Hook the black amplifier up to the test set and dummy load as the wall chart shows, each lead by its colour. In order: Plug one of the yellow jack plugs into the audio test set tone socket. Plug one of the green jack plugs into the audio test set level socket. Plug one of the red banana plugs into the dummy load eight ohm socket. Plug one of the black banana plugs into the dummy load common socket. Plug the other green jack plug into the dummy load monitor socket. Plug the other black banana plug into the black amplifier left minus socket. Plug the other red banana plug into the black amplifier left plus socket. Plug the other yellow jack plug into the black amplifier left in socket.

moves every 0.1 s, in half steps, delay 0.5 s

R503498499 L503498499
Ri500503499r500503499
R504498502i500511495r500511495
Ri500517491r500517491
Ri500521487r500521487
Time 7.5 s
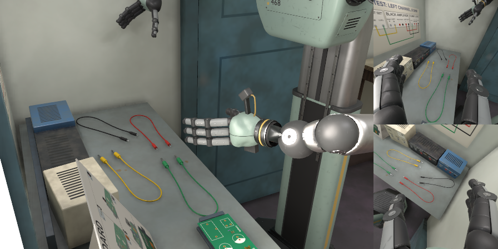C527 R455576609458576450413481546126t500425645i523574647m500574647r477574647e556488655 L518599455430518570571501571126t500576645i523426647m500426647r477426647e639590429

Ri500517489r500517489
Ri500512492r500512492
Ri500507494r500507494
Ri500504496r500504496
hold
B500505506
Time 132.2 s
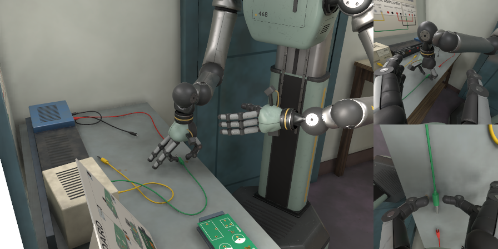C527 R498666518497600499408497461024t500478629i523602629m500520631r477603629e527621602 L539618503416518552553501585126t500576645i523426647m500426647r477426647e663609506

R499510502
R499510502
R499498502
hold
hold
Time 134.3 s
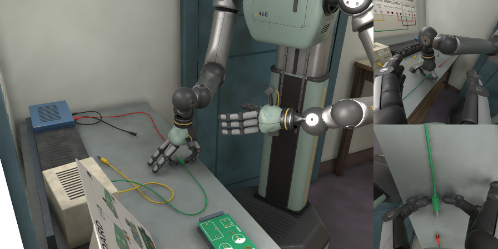C527 R498670518497600499408497461022t500479628i523602629m500519631r477603629e528621602 L540618503416518552553501585126t500576645i523426647m500426647r477426647e663609506

Rt500499500m500499499
Rt500505497i500497502m500489493r500497503
Rt500511492i500494505m500480485r500494505
Rt500516489i500494505m500475480r500494505
Rt500516490i500494505m500477483r500494505
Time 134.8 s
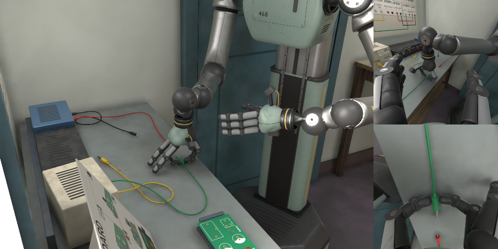C527 R498670518497600499408497461012t500483628i523602629m500513631r477603629e528621602 L539618503416518552553501585126t500576645i523426647m500426647r477426647e663609506

Rt500517490i500494505m500476484r500494505
Rt500516491i500493505r500494505
Rr500493505
Rt500516490i500493505
hold
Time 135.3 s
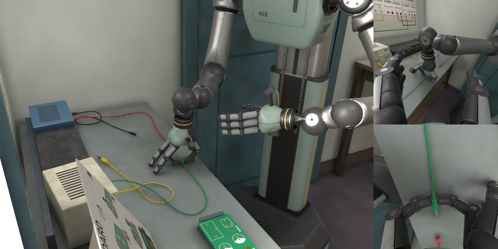C527 R498670518497600499408497461007t500485627i523597634m500509628r477598633e528621602 L539618503416518552553501585126t500576645i523426647m500426647r477426647e663609506

Ri500510491r500510492
Ri500514488r500513489
Ri500515487r500514487
Rr500506494
Ri500501500r500499500
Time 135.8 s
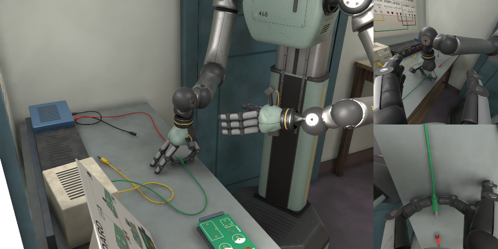C527 R498670518496600498408496461007t500485627i523592638m500510629r477593637e528621602 L539618503416518552553501585126t500576645i523426647m500426647r477426647e663609506

Ri500497503r500499501
Ri500496504
hold
hold
hold
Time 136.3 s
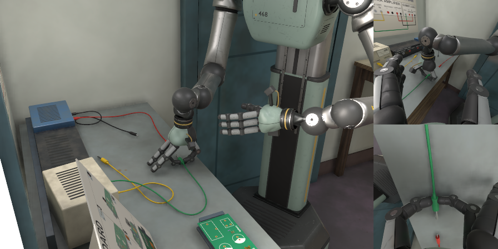C527 R498670518497600499408497461007t500485627i523607625m500510629r477603629e528621602 L539618503416518552553501585126t500576645i523426647m500426647r477426647e663609506

R501490503
R500478504
R492460508497496503500
R485446515491490505500
R471440527486480512500
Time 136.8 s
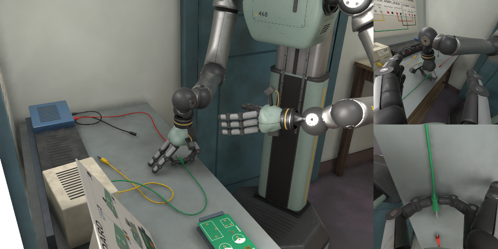C527 R498670518497600499408497461007t500485627i523603629m500510629r477601631e528621602 L539618503416518552553501585126t500576645i523426647m500426647r477426647e663609506

R460438537481472518500
R451436544477466523500
R445436548475462528500
R442440549478460532500
R438444550484460532500
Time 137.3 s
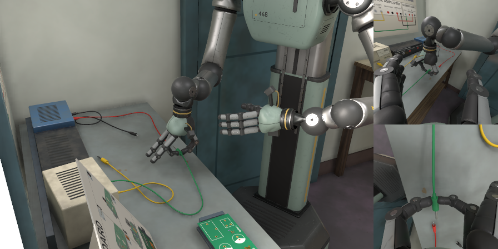C527 R494659521492599492412489454007t500485628i523603629m500510629r477601631e525622608 L539618503416518552553501585126t500576645i523426647m500426647r477426647e663609506

R432458552495460533500
R429470555503460534500
R424484557515458532500
R421494558522458531500
R419502557526458526500
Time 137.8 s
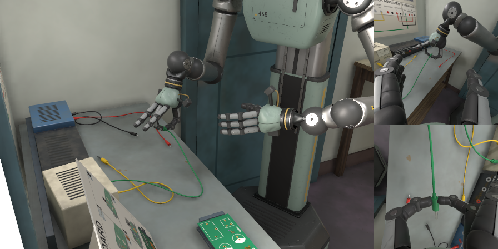C527 R480644532476592468436460434007t500485628i523603629m500510629r477601630e529625623 L539618503416518552553501585126t500576645i523426647m500426647r477426647e663609506

R422508556529458519500
R425518553528460505500
R429528550527460492500
R435536546527460483500
R436542544525460478500
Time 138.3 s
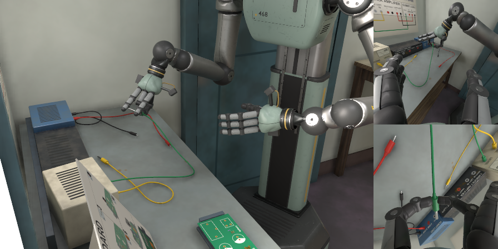C527 R460639547464587465481456412007t500485628i523603629m500510629r477601630e540627624 L539618503416518552553501585126t500576645i523426647m500426647r477426647e663609506

R436544542522462474500
R438542539517464475500
R439538526513472479500
R443536512508480486500
R452530499503490493500
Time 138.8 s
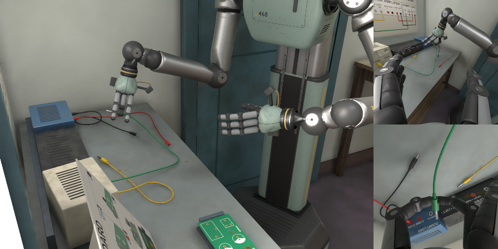C527 R439648562484596477521480404007t500485628i523603629m500510629r477601630e528622604 L539618503416518552553501585126t500576645i523426647m500426647r477426647e663609506

R460520492501496498500
R473510491
R483504493
R491500496
R496498498
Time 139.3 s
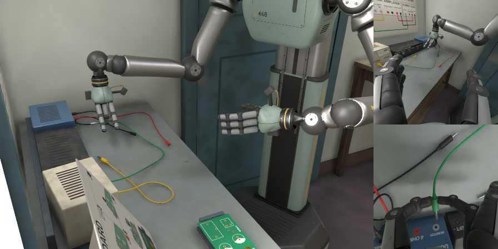C527 R425658567506599485540484410007t500485628i523603629m500510629r477601630e508614601 L539618503416518552553501585126t500576645i523426647m500426647r477426647e663609506

R500498500
hold
hold
hold
hold
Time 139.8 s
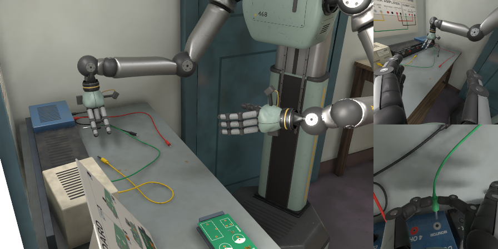C527 R419661565507599485541484410007t500485628i523603629m500510629r477601630e500609601 L539618503416518552553501585126t500576645i523426647m500426647r477426647e663609506

hold
hold
R504498502
hold
R502498501
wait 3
R500498500
R498498499
R494498498
R492498499
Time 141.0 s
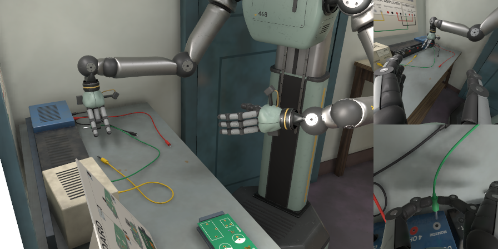C527 R419661565506599485541484410007t500485628i523603629m500510629r477601630e500609601 L539618503416518552553501585126t500576645i523426647m500426647r477426647e663609506

R490498498502500501500
R491498496
R493498497500500500500
R492498499
R492498499
R493498497498500499500
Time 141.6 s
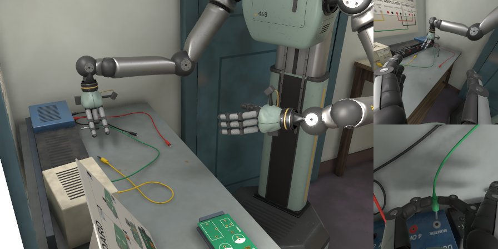C527 R417661564506599486541484410007t500485628i523603629m500510629r477601630e499608600 L539618503416518552553501585126t500576645i523426647m500426647r477426647e663609506

R491498496496500498500
R491498496494500498500
R493498497493500497500
R492496499493500497500
R492496499493500497500
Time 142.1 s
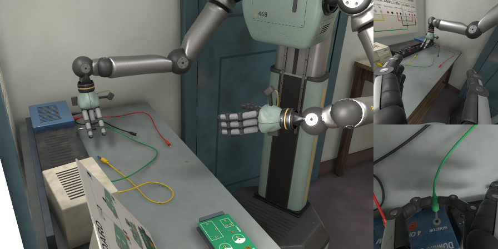C527 R414661563507599486541484410007t500485628i523603629m500510629r477601630e496606600 L539618503416518552553501585126t500576645i523426647m500426647r477426647e663609506

R493498497493500497500
R493498497493500497500
R492498499494500498500
R492496499494500498500
R494496498
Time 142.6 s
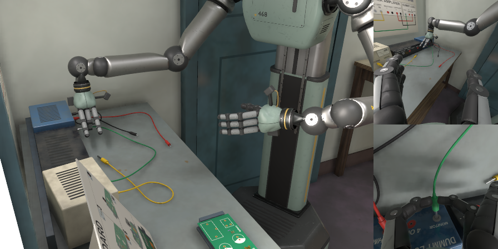C527 R411661562510597479540477411007t500485628i523603629m500510629r477601630e492602599 L539618503416518552553501585126t500576645i523426647m500426647r477426647e663609506

R496496498497500501500
hold
hold
hold
R499498502498500499500
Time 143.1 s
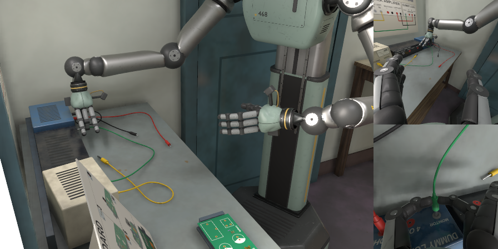C527 R410661561513596474540471413007t500485628i523603629m500510629r477601630e489600598 L539618503416518552553501585126t500576645i523426647m500426647r477426647e663609506

R497498501485498494500
R496498500472498490500
R494496498466502499500
R494496498469508511500
R496496498485510524500
R495496496501512533500
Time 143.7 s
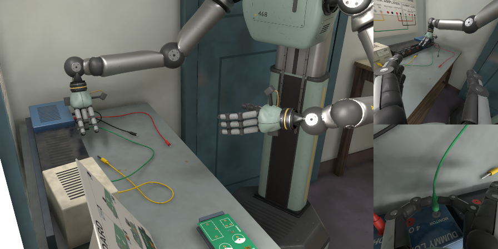C527 R409661560513595472540469414007t500485628i523603629m500510629r477601630e488598598 L539618503416518552553501585126t500576645i523426647m500426647r477426647e663609506

R495496496509510536500
R493494497510508537500
R493496497510508537500
R493494495510506539500
R492494494510504539500
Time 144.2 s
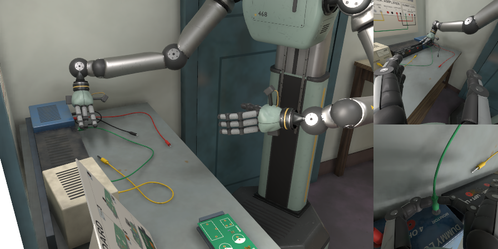C527 R408661560503588452540455420006t500486628i523603629m500510629r477601630e497604594 L539618503416518552553501585126t500576645i523426647m500426647r477426647e663609506

R492494492506504537500
R492492494489502521500
R489492495472500503500
R487492495470498489500
R487492495474496480500
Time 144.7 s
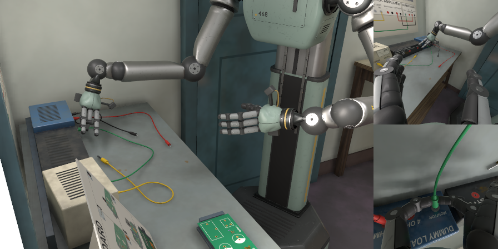C527 R407661560474588461545476414007t500485628i523603629m500510630r477601630e510614598 L539618503416518552553501585126t500576645i523426647m500426647r477426647e663609506

R490492498472496479500
R492492499473498486500
R493494495496498498500
R495494496521498511500
R495494496532500516500
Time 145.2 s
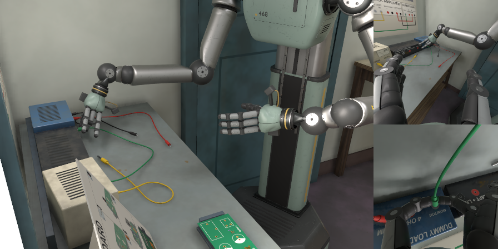C527 R406661559465580451545468417007t500485628i523603629m500510630r477601630e513613594 L540618503416518552553501585126t500576645i523426647m500426647r477426647e663609506

R496496494534500517500
R496496494532500518500
R494496493524500515500
R494496493503498503500
R492494494479498493500
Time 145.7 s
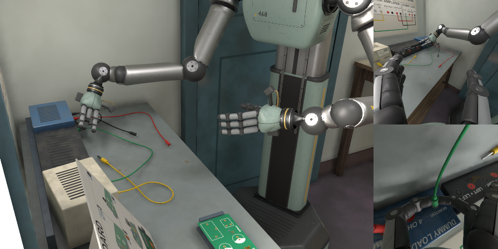C527 R405661559469580449545464418007t500485628i523603629m500510630r477601630e512613596 L539618503416518552553501585126t500576645i523426647m500426647r477426647e663609506

R491494496467500486500
R493494497465500485500r500501499
R493494497465500485500
R493494497469500487500
R493494497481500494500
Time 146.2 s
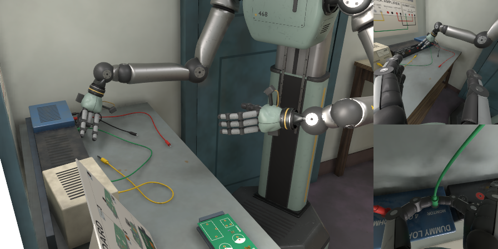C527 R404661559463585462547482413007t500485628i523603629m500510630r477601630e512616601 L539618503416518552553501585126t500576645i523426647m500426647r477426647e663609506

hold
hold
hold
Li500495498r500495498
Li500487494r500487494
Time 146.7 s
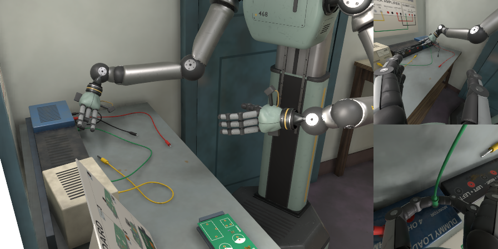C527 R405661558473575440542453423007t500485628i523603629m500510630r477601631e507609591 L539618503416518552553501585126t500576645i523426647m500426647r477426647e663609506

Li500477487r500477487
hold
Li500484489r500484489
Li500491492r500491492
hold
hold
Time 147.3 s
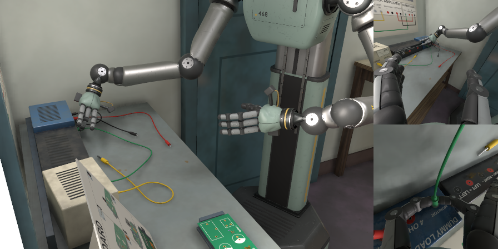C527 R405661558474574438542450424007t500485628i523603629m500510630r477601631e506608591 L539618503416518552553501585126t500576645i523418643m500426647r477418643e663609506

Rt500513492m500480487r500501499 Lt500498500m500502500
Rt500504498m500492497 Lt500495500m500505500
R494494498t500499500m500499500r500501500 Lt500492500m500508500
Rm500501500r500501499 Lt500490500m500510500
R496496498500498500500t500499500 Lt500489500m500511500
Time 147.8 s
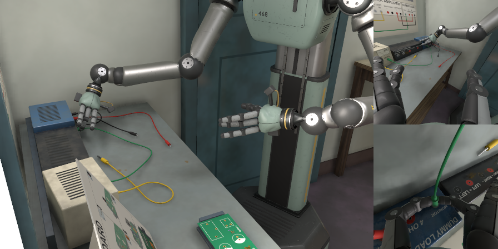C527 R405661558474574438542450424007t500485628i523603629m500510630r477601631e506608591 L539618503416518552553501585126t500576645i523399630m500426647r477399630e663609506

Rm500501500 Lt500491500m500511500
Rt500497500m500503500r500500501 Lt500493500m500511500
Rt500493500m500509500r500501500 Lt500494500m500511500
Rt500492500r500501499 Lt500494500m500511500
Rt500495501m500506500 Lt500493499m500511496
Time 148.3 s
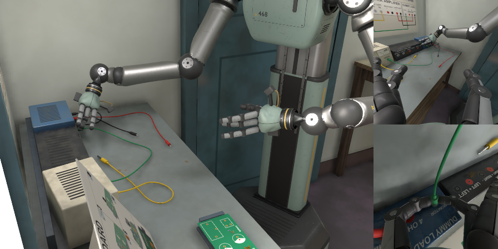C527 R404661558473573437542450424010t500483628i523603629m500511631r477600631e506608590 L539618503416518552553501585113t500566645i523398629m500436647r477398629e663609506

Rt500499501 Lt500492499m500511491
Rt500502500r500501499 Lt500492499m500511487
Rt500502500 Lt500492498m500510487
Lt500491495m500510492
Lt500491492m500510496
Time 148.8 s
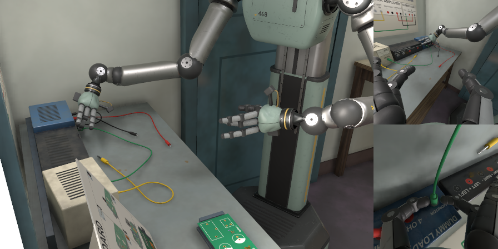C527 R404660558474573437543450424022t500478628i523603629m500518631r477601631e505608590 L539618503416518552553501585089t500557646i523398629m500451647r477398629e663609506

Lt500490489m500510499
Lt500490488m500506500
R502498501 Lt500490491m500505500
Lt500492495m500503500
Lt500493499
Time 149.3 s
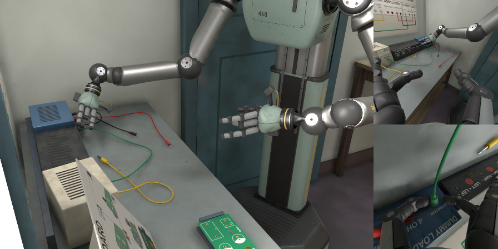C527 R404660558474573437542450424025t500478629i523603629m500520631r477602629e505608591 L539618503416518552553501585057t500544643i523398629m500470631r477398629e663609506

Lt500494500
Lt500493501
Lt500497500i500500501m500503499r500500501
Lt500495498i500501502m500509496r500501502
Lt500499500i500500501m500501500r500500501
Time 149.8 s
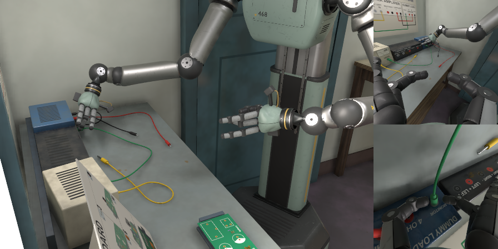C527 R404660558474573437542450424024t500478629i523603629m500520631r477602629e506608590 L539618503416518552553501585033t500530628i523398629m500479631r477398629e663609506

Lt500499499i500501501m500501499r500501501
Lt500499501m500495502
R503498503 Lt500499500i500499499r500499499
R505498504
R506498502
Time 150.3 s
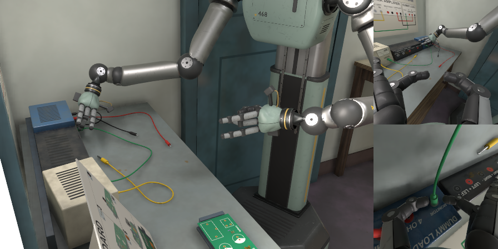C527 R404660558474573437542450424024t500478629i523603629m500520631r477602629e506608590 L539618503416518552553501585021t500523628i523397629m500484629r477397629e663609506

R507498503
R509494508
R510488513
R513474514504502502500
R514458517509504504500
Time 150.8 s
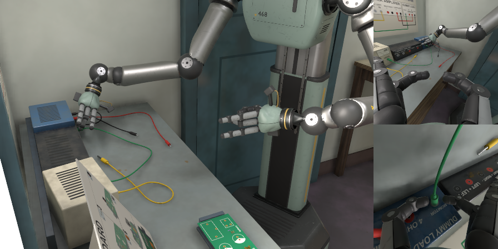C527 R404661558474573437542450424024t500478629i523603629m500520631r477602629e506608590 L539618503416518552553501585024t500522629i523398630m500480630r477398630e663609506

R513444514517504507500
R511440509520506509500
R507448503518506508500
R505462498513504505500
R503480499507502503500
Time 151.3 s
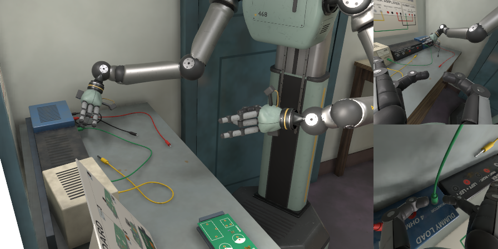C527 R407657561473575439542453423024t500478629i523603629m500520631r477602629e510609588 L539618503416518552553501585024t500522629i523399630m500480630r477399630e663609506

hold
hold
hold
hold
L503498503
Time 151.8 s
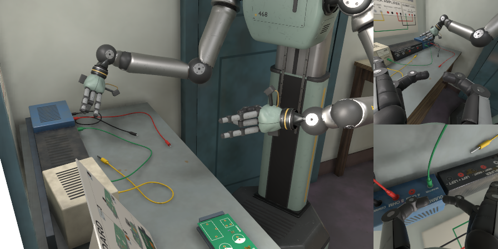C527 R409644562465581453541468414024t500478629i523603629m500520631r477602629e515613592 L539618503416518552553501585024t500522629i523399630m500480630r477399630e663609506

R501498503 L503496503
hold
hold
hold
hold
R501492503502500501500
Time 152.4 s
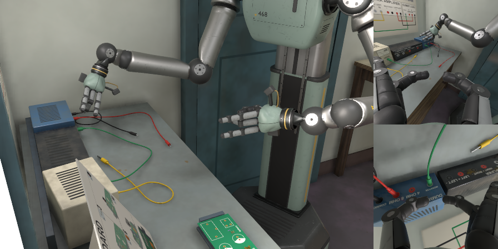C527 R409644562465581454541469414024t500478629i523603629m500520631r477602629e515613592 L539618503416518552553501585024t500522629i523399630m500480630r477399630e663609506

R503486503505498504500
R504478502508496506500
R507472499512494507500e503508514
R512464497516494509500e506510518
R520458489518492510500e505512524
R527454483519488512500
R537452474519486512500
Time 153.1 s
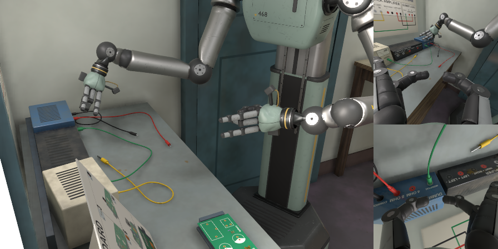C527 R409643563464582455542471414024t500478629i523603629m500520631r477602629e515613592 L539617503416518552553501585024t500522629i523399630m500480630r477399630e663609506

R552454465517484512500e507514534
R568458457517482512500
R587466450516478509500
R600474449514476508500e510514537
R613482450511474505500e512514542
